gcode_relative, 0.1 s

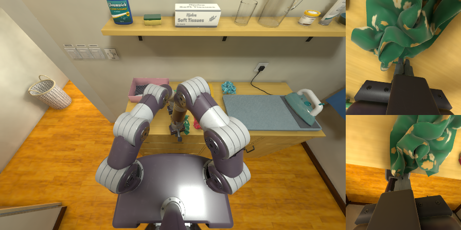R 337 -26 910, 0 0 -100, 33 -94 0, 2. L 504 -11 893, 1 -2 -100, -33 94 -3, 6. Base. Head 0 57. Camera 12 0 1673, 54 0 -84, 0 -100 0

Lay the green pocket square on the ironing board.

T1 G91 G1 X0.0 Y0.0 Z0.0 A0.0 B0.0 C0.0 S0.5
T2 G91 G1 X0.3 Y-1.2 Z0.0 A0.0 B0.0 C0.0 S7.4
